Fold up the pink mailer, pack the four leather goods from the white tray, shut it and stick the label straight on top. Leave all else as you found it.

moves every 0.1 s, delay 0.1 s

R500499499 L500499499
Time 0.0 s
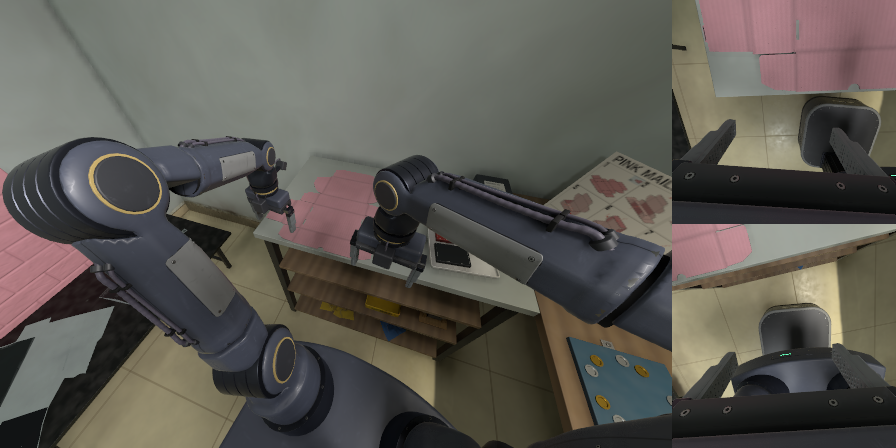C549 R524608309500600500590500457110e568535245 L455628362500600500590500457110e440538291

B502504502
B508514507
B516528514
B522540520
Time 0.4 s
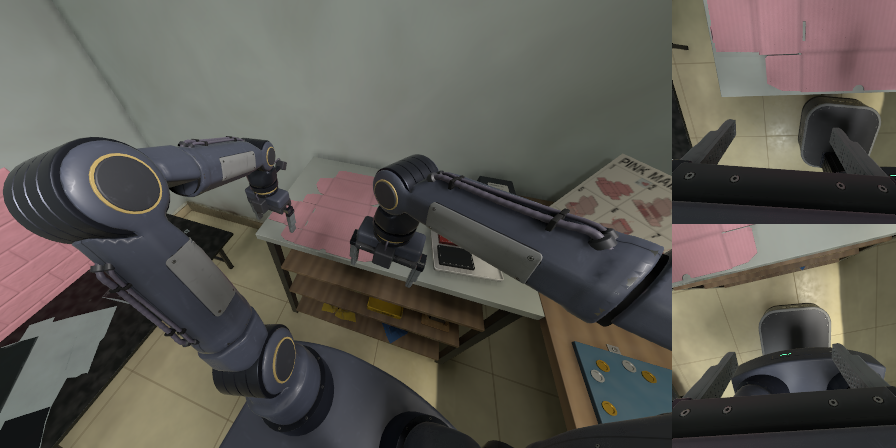C548 R524608309500600500590500457110e567535247 L455628362500600500590500457110e439538292

B526547524
B527551526
B528551526
B524545522
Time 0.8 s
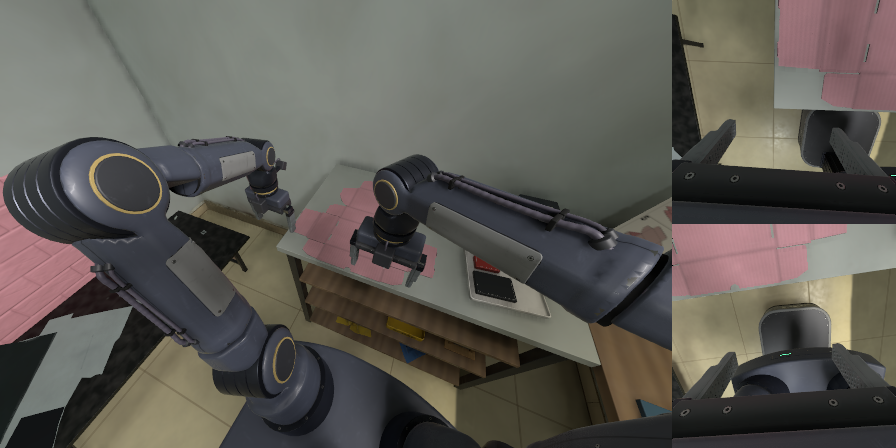C549 R524608309500600500590500457110e570535242 L455628362500600500590500457110e442538289

B520536518
B512523512
hold
hold
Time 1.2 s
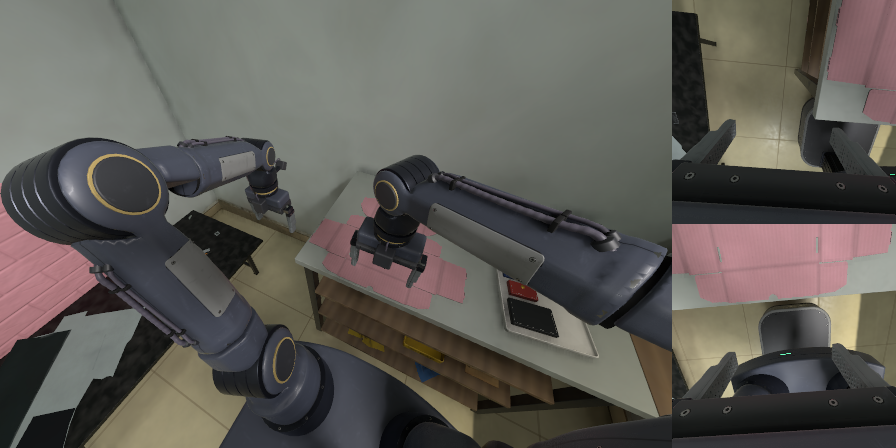C549 R525608308500600499590499457110e569535244 L455628361500600500590500457110e441538290

hold
R500500500 L500500500
hold
hold
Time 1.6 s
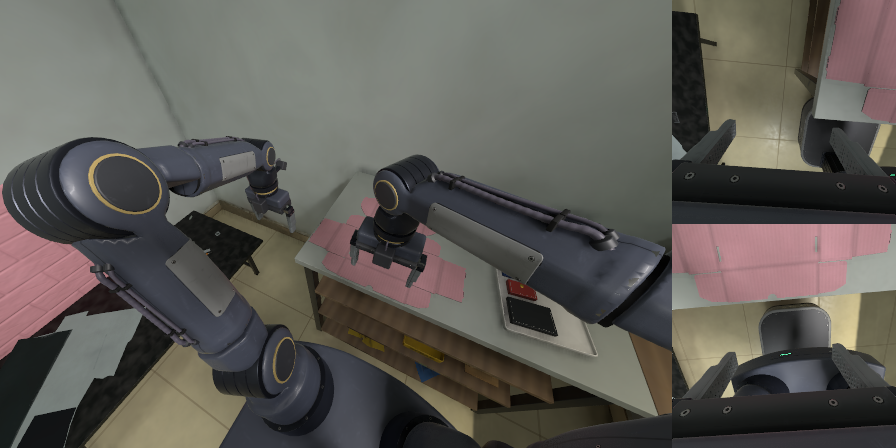C549 R524608309500600500590500457110e568535245 L455628362500600500590500457110e440538291

hold
R501502498501500500460 L502499499500500500470
R502513498503500499460 L511501499
R503525496506500497460 L523504500
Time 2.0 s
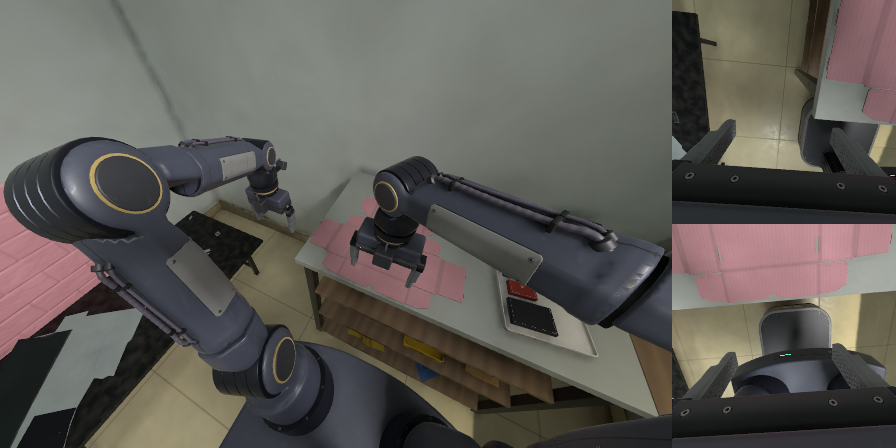C549 R524609309500600501590500457107e568535245 L455628362500600500590500457109e440538291

R505539495509500495460 L535507500
R506547494512500495460 L543508501
R506552493513500494460 L549510501
R506551493513500494460 L552510501
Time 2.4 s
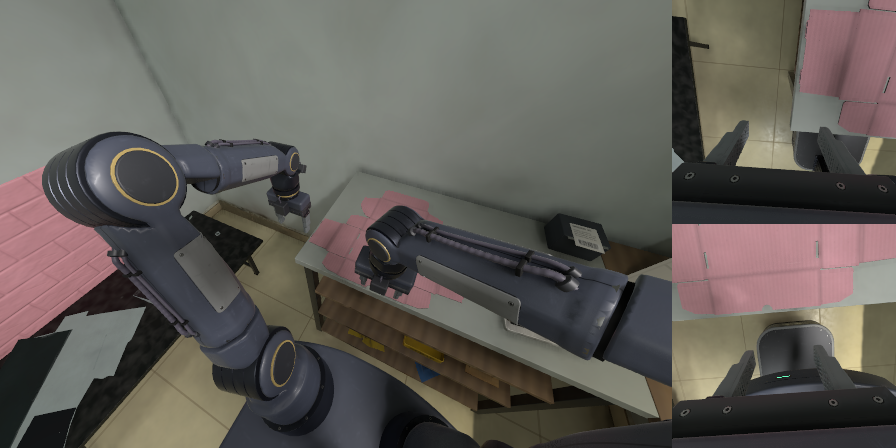C549 R526627307507599514590500457060e567534244 L471632362500600500590500457080e442539296

R506549494512500494460 L554511501
R505542494511500496461 L553510501
R503532495508500497500 L554511501
R502520496505500498500 L553510502
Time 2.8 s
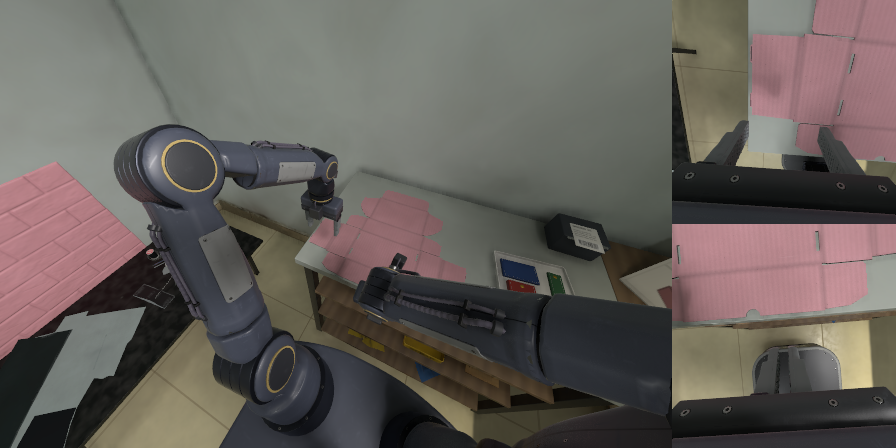C549 R529646305515594530590500457002e559535248 L493637363500600500590500457080e450542307

R501510498503500499500 L554511501
R501503499 L553511501
L553510501
L548509501
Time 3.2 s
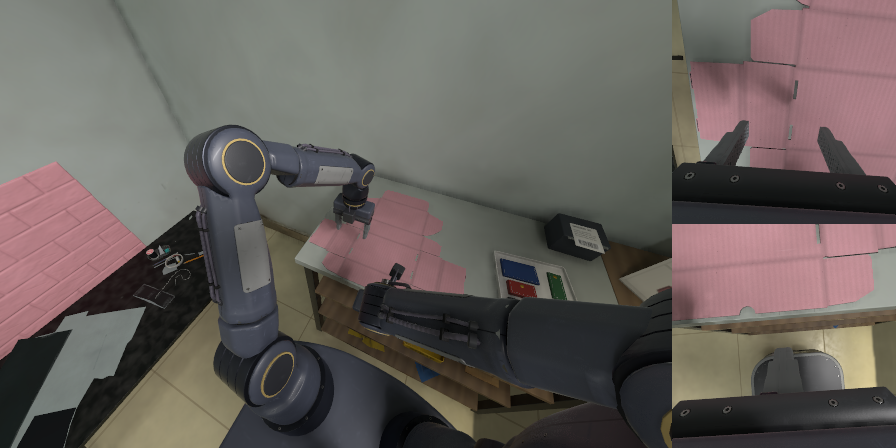C549 R529651305516593534590500457000e553535249 L516642364500600499590500457080e462546317

L539508501
L529506501
L521504500
L517502500
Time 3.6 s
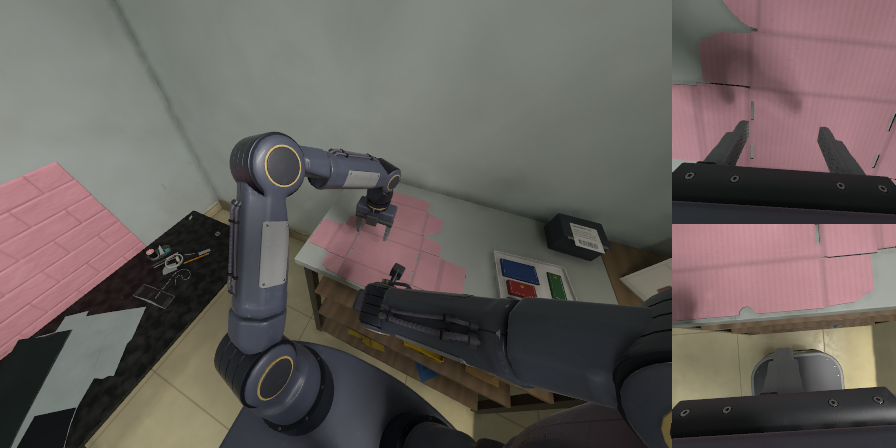C549 R529650305516593534590500457000e553535249 L531645365500600500590500457080e474551323

L510501500
hold
hold
hold
hold
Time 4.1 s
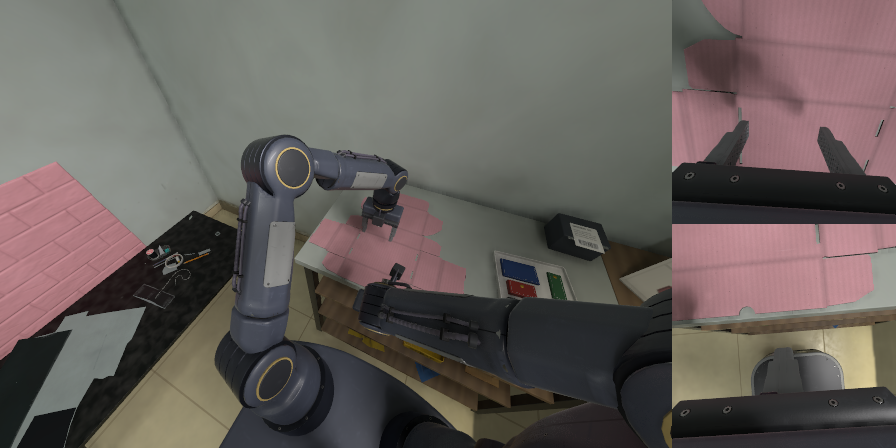C549 R529650305516593534590500457000e554535249 L534646365500600500590500457080e477553324

hold
L500499498
hold
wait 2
L499510499
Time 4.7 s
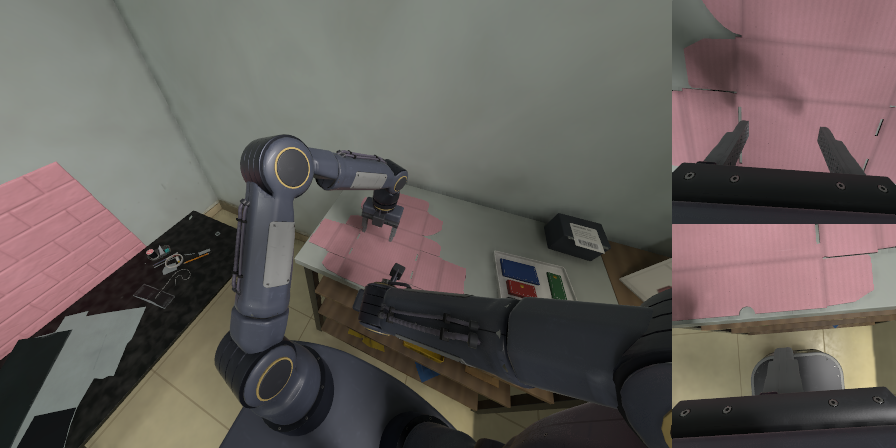C549 R529650305516593534590500457000e554535249 L534646365500600500590500457080e477553324

L499521498
L500523498
L500516499
L500511499
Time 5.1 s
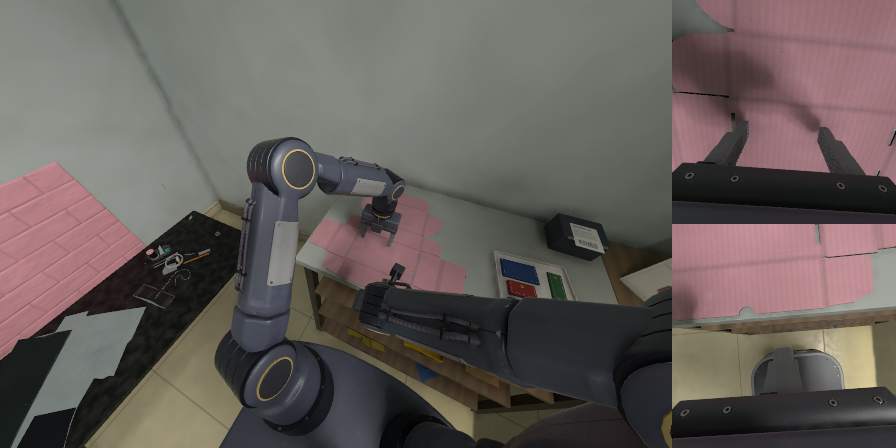C549 R529650305516593534590500457000e553535249 L534653365500600500590500457080e478555326

L499508498
L496505491
L492504483
L489505477
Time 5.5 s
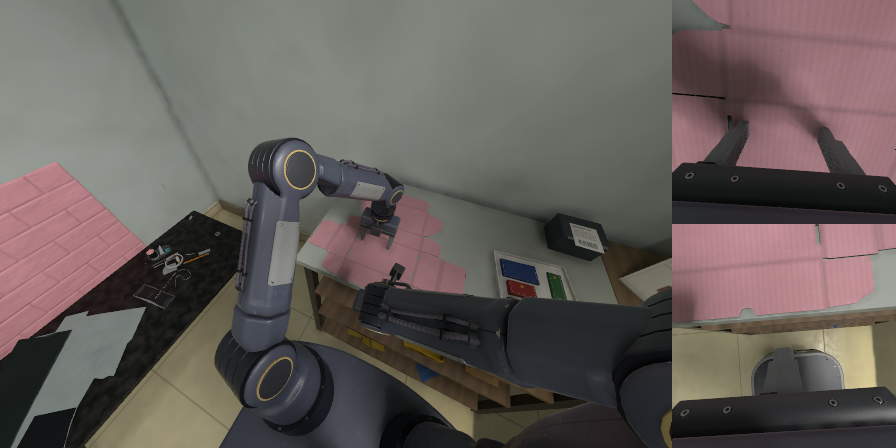C549 R529651305516593534590500457000e553535249 L534655363500600501590500457080e479555326

L489505477
L492505484
hold
hold
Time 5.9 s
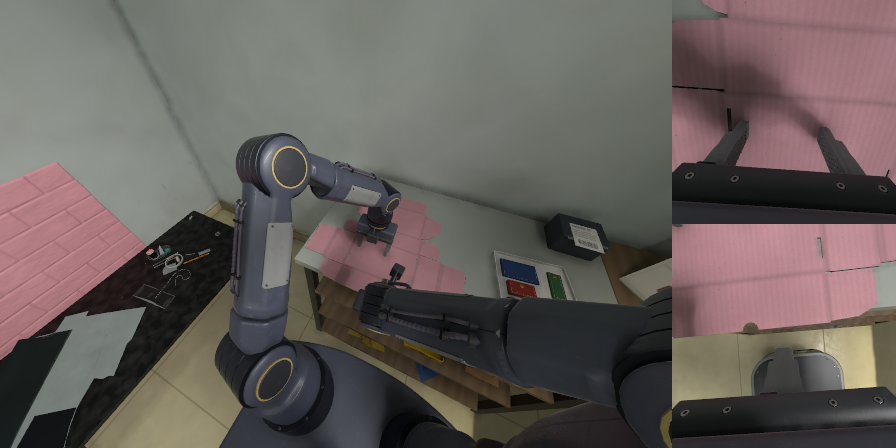C549 R529651305516593534590500457000e553535250 L531655357500600501590500457080e476552323

hold
hold
hold
R500499499
R500499498
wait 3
R502511503
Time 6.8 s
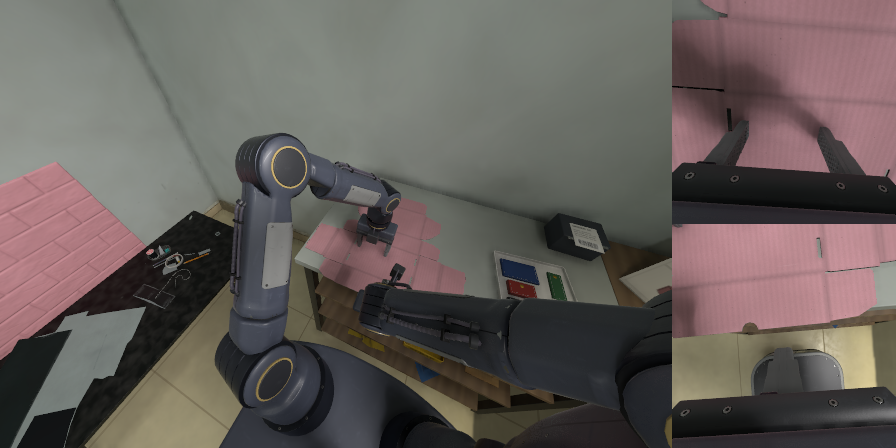C549 R529650304516593534590500457000e554535249 L531655357500600501590500457080e476551323

R505521506500499500500
R507521509
R507515510501499500500
R506507511
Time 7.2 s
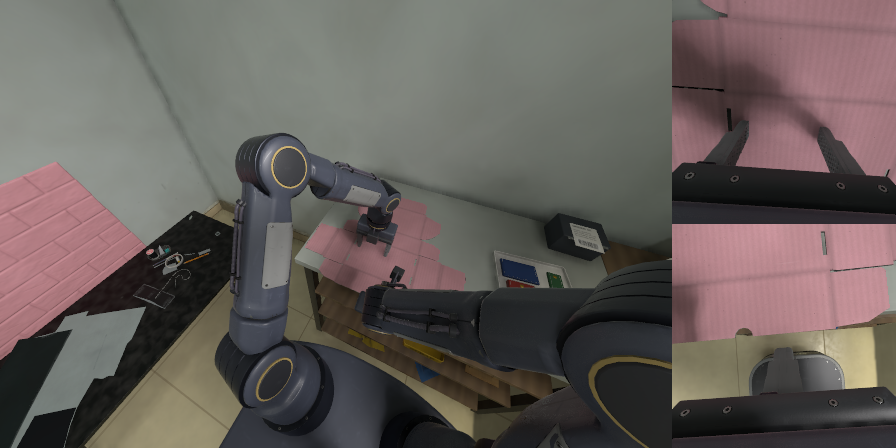C549 R531657307516593533591500458000e549537255 L531655357500600501590500457080e476551323

R505501509
R503495506
R501490502
R500485502501500502500
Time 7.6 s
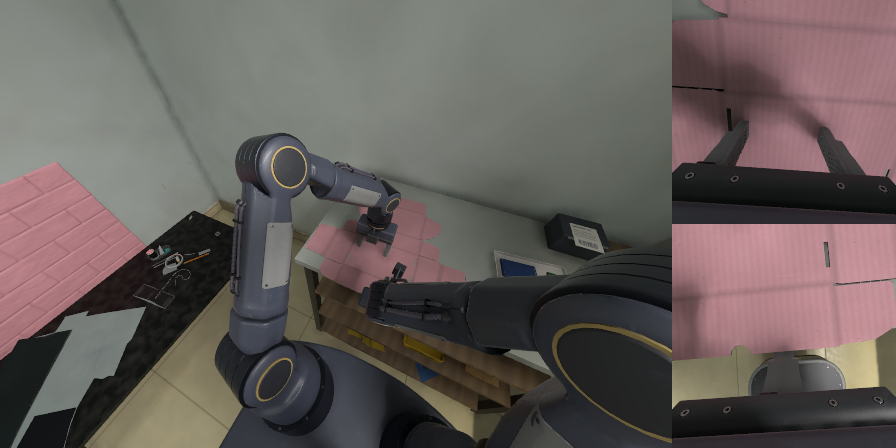C549 R533659311515593534591500458000e549538257 L531655357500600501590500457080e476551323

R501482504503500505500
R502479507504500507500
R503478509504500507500
R504478514505500508500 L498506497
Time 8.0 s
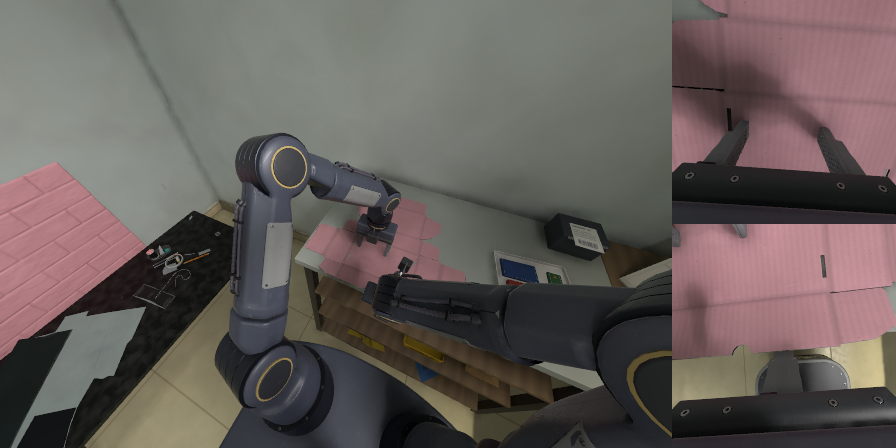C549 R533653311511593536591505458000e556536253 L531655357500600501590500457080e476551323

R506480517505500508500
R508483519505500509500
R510486521505500510500
R511490521505500509500
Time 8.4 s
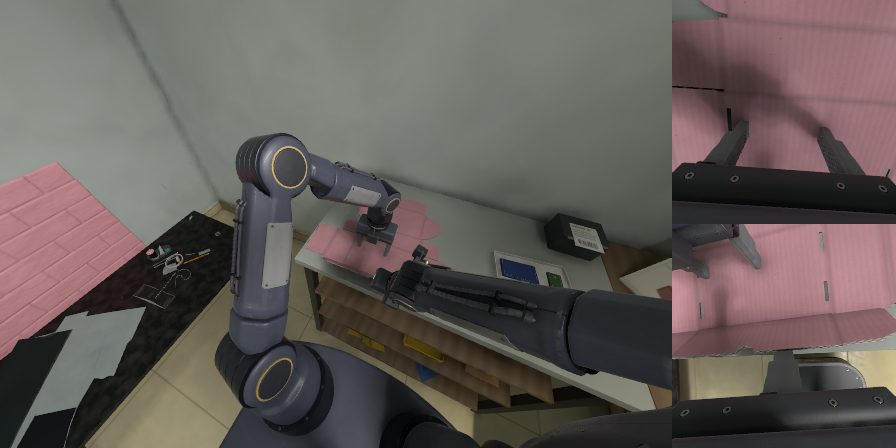C549 R536645318499591541589520459000e566535248 L531655357500600501590500457080e476552323

R511494522505500509500
R510498521505500508500
R510502521504500507500
R509505520
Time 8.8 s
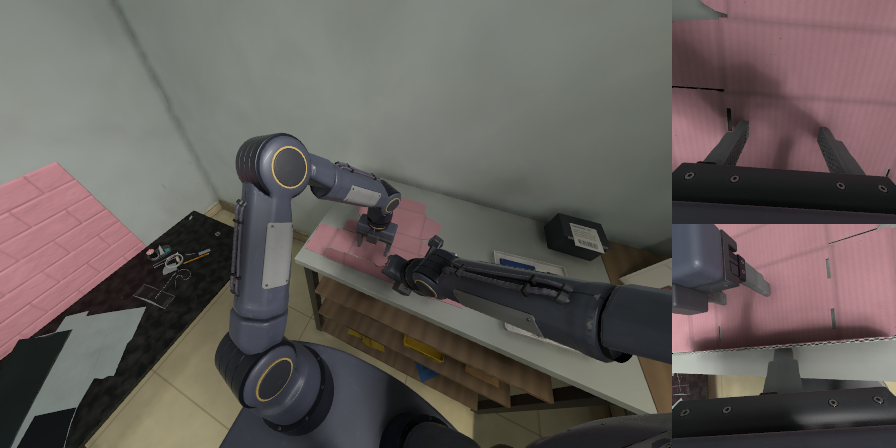C549 R540642327487587547586534461000e574537249 L531655357500600501590500457080e476552323

R509508518
R506509515
R505509513
R504509510
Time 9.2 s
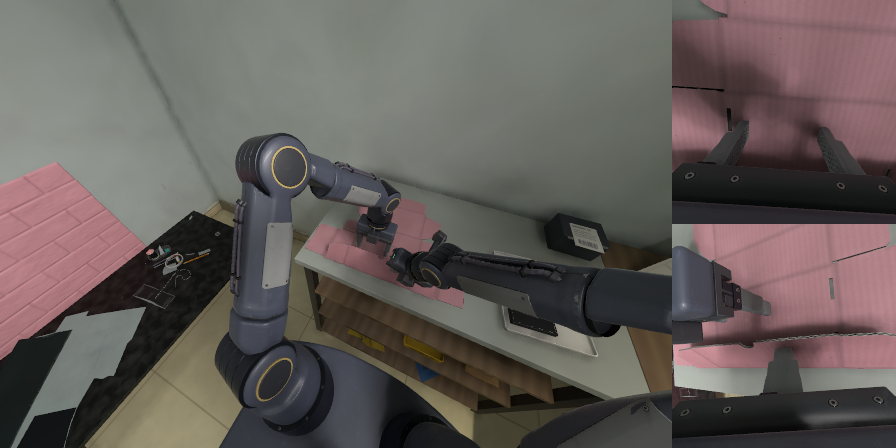C549 R543646334484586548584537461000e576540255 L531655357500600501590500457080e476551323

R504508508
R503507506
hold
hold
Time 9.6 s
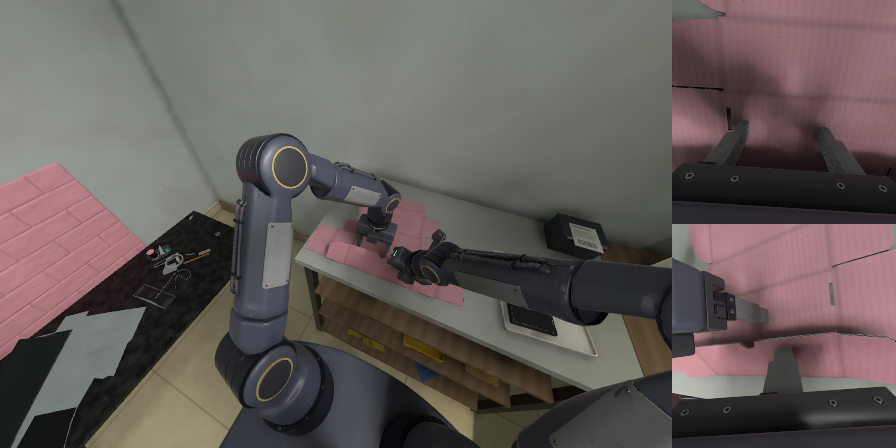C549 R544648336484586548584538462000e577541259 L531655358501600501590500457080e476552323

hold
hold
hold
hold
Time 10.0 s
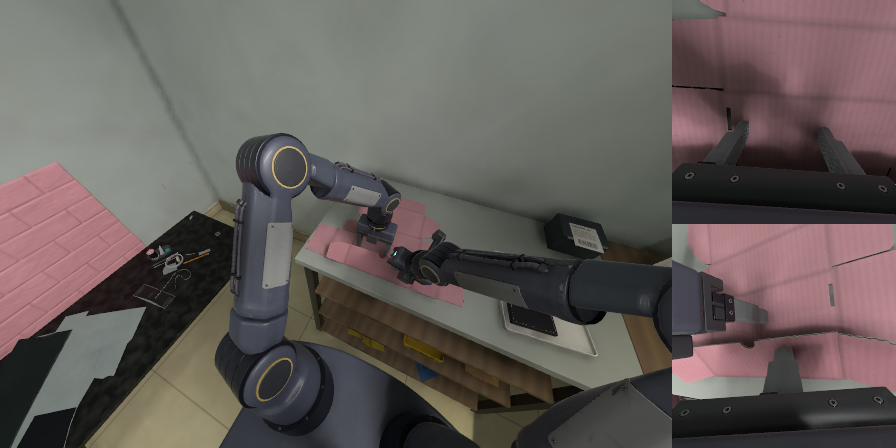C549 R544648336484586549584538462000e577541259 L531655357500600501590500457080e476552323

hold
hold
hold
hold
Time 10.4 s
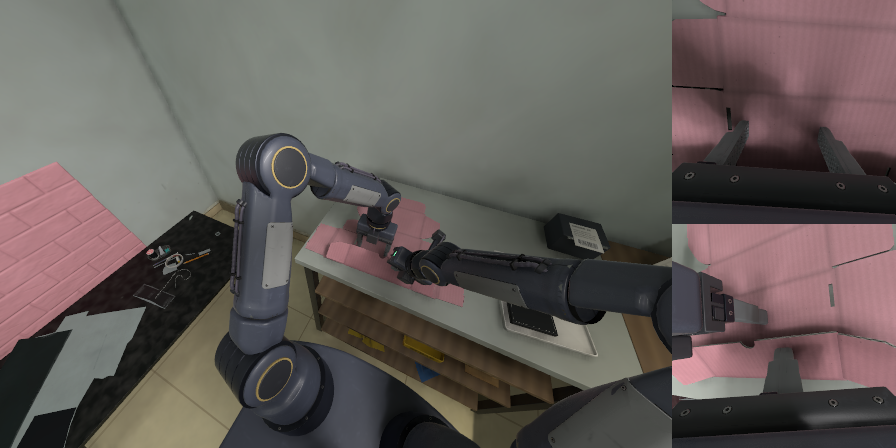C549 R544648336484586548584538462000e576541259 L531655357500600501590500457080e476552323

hold
hold
hold
R500497499
